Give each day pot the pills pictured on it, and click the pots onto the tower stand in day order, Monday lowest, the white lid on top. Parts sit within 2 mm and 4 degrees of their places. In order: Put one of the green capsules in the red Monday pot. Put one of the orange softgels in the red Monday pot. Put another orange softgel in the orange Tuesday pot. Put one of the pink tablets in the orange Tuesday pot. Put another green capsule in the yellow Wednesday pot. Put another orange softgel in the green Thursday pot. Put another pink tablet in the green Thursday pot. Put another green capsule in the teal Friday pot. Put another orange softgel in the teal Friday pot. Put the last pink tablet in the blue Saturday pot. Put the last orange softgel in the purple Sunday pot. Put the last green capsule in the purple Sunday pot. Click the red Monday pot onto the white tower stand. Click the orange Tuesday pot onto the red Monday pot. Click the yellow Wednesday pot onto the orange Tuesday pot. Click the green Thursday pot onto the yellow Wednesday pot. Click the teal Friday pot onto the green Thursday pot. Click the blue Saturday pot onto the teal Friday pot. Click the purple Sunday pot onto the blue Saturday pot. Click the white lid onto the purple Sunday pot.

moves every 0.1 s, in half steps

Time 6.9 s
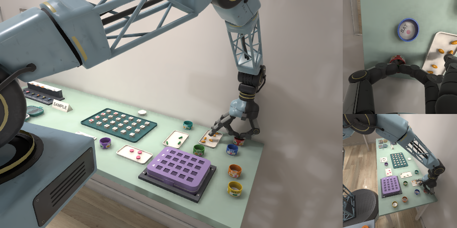C526 R579628469500600500405500533000t500483658i530612667m500507660r470612667e525486397

hold
R499500501i500499501r500499501
R499502501t500501500m500499500
R499500501t500499500i500500499m500501500r500500499
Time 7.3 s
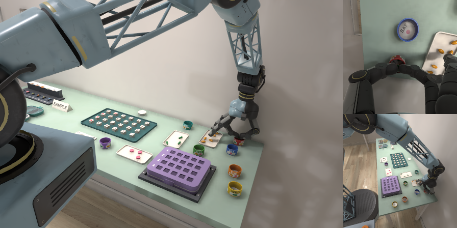C526 R578628469500600500405500533000t500483658i530611668m500507660r470611668e524486397

R496486501i500500499r500500499
R489468503503494500500i500501499r500501499
R465458513507476499500t500496500i500507496m500507500r500507496
R439462524513456499500t500493500i500508495m500510500r500508495
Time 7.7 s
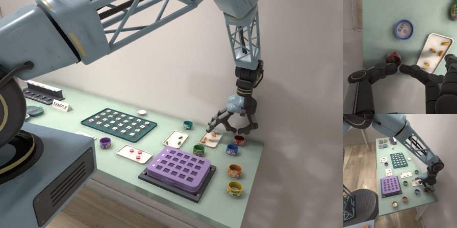C526 R576623470501600502404500526004t500482658i530613666m500509660r470613666e523481395

R412488537518438499500t500490500i500509493m500513500r500509493
R405516538520432500500t500491500i500507494m500511500r500507494
R422532530517444500500t500495500i500506495r500506495
R448532521513462501500t500499500
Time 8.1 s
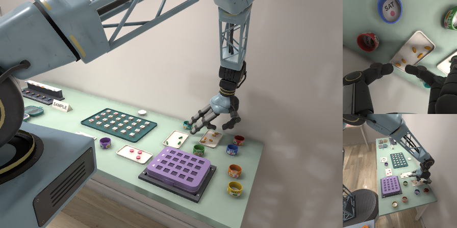C526 R557625478498599515402501481027t500473658i530624658m500523660r470624658e524476390

R473520510t500501500
R492508503503494503500
hold
hold
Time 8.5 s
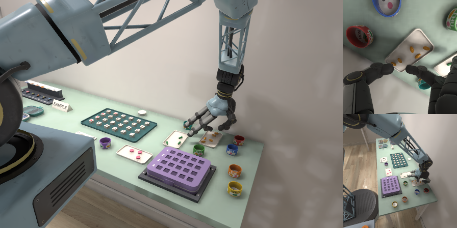C526 R555627479496598517403500476027t500474658i530625657m500523660r470625657e526478389

R499512501500496500500t500502500m500498500
R497524503500494500500t500505500m500495500
R499534501500494500500t500505500
R500532500500494500500t500504500m500495500
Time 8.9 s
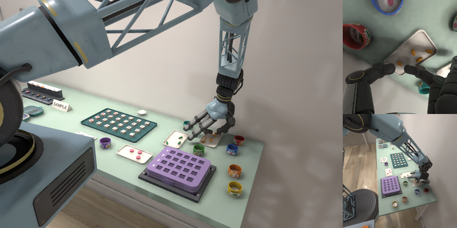C526 R555632479495598517404500472018t500478658i530625657m500519660r470625657e527482390

R499524499t500503500m500495500
R499514501t500503500m500495500
Rt500503500m500495500
R500500500t500504500m500495500
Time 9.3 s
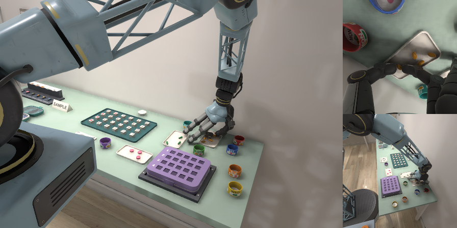C526 R555634479495598517404500471010t500481658i530625657m500514660r470624657e528484391

Rt500504500m500495500
Rt500504500m500495500
Rt500500499m500499499
Rt500501498i500496504m500497498r500496504
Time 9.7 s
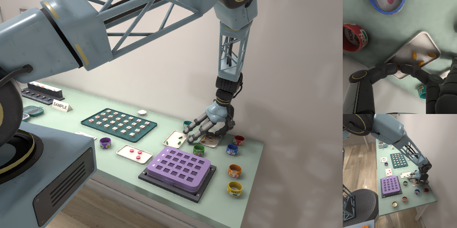C526 R555634479495598517404500471004t500483658i530624657m500510660r470624657e528484391

R500498500i500493506r500493506
R503488500500502500500t500502499i500493506m500497499r500493506
R508472497499506499500
R528456489494520500500i500496503r500496503
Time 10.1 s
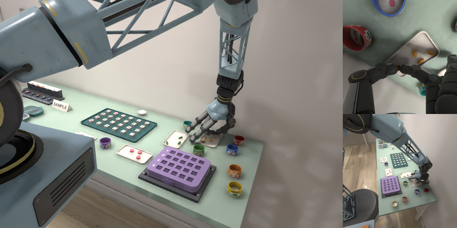C526 R556631479496599516403500474003t500483657i530618663m500510660r470618663e528482390

R552450479490538499500
R582464469484558499500i500497502r500497502
R599482463480568500500i500497502r500497502
R592500465482564501500i500497502r500497502
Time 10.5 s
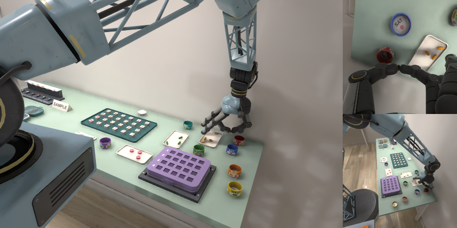C526 R573624472500600506401499515003t500483657i530614666m500510660r470614666e524480393

R574508472484550501500i500497502r500497502
R542516483490530501500
R518522493
R504516499499504499500
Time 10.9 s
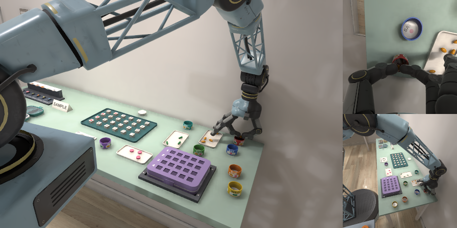C526 R581628469499600500406499533003t500483657i530612667m500510660r470612667e526487396

hold
hold
hold
R500502500m500498499
R499500499500498500500t500501500m500499500
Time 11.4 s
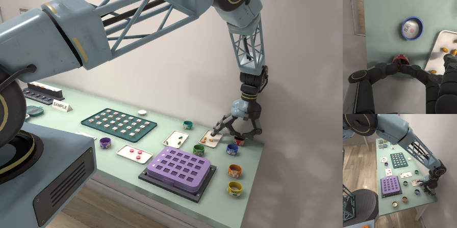C526 R581628469500600500406500533003t500483657i530612667m500510660r470612667e525487397

R494484500500496500500t500499500m500501500
R484466499501492501500
R452454500501476504500t500498500m500502500
R417460499500460506500t500496500i500506496m500507500r500506496
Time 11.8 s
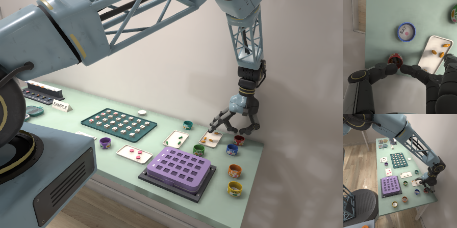C526 R574622469498600501402498522006t500482658i530612667m500511660r470612667e524481394

R384486500499446507500t500493500i500509493m500510500r500509493
R374516499500440508500t500491500i500510492m500512500r500510492
R397534499500450508500t500493500i500507494r500508494
R434534499500468506500t500497500i500505496
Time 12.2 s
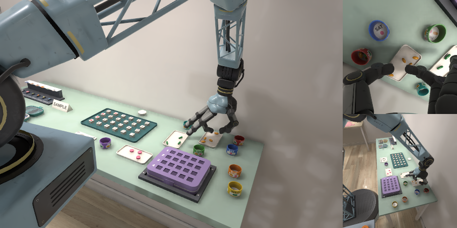C526 R554624468495600500401495488024t500475658i530621660m500522660r470622659e521475393

R469522500499484504500i500503497r500502498
hold
Ri500501499r500503497
R500500500
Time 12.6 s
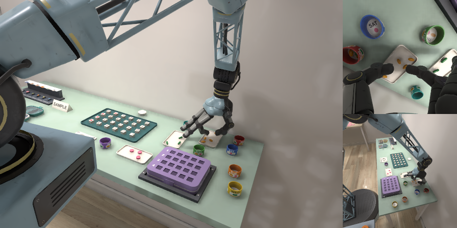C526 R550627468493600499402493481027t500474657i530625657m500524660r470621660e522476394

Rt500503500m500499500r500504496
R500512500t500505500m500495500
R501524499
R501534499t500504500m500495500
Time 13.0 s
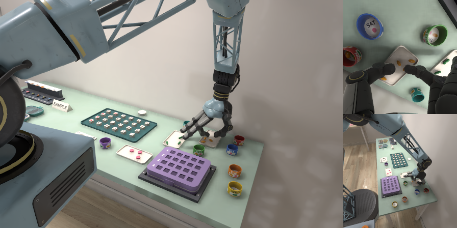C526 R550630468493600498402493481019t500478657i530625657m500520660r470620661e522478394

R500532500m500495500
R500524500t500503500m500495500
R500514500t500503500m500495500
R500506500t500504500m500495500
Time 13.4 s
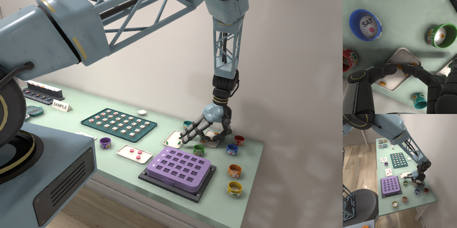C526 R550634468493600499402493482010t500481658i530625657m500514660r470620661e523481396

Rt500504500m500495500
Rt500504500m500495500
Rt500504500m500495500
Rt500500499i500499501m500499499
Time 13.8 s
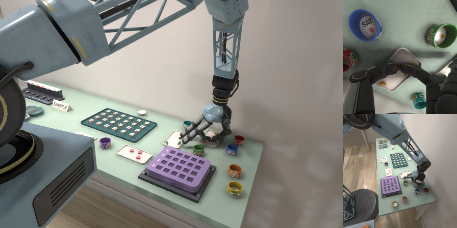C526 R550634468493600499402493481004t500484658i530625657m500511661r470620661e523481396

Rt500500499i500494505m500497498r500502498
R499500499i500493506r500499500
R501484496500502500500i500493506r500499501
R503466486501508499500t500502500i500492506
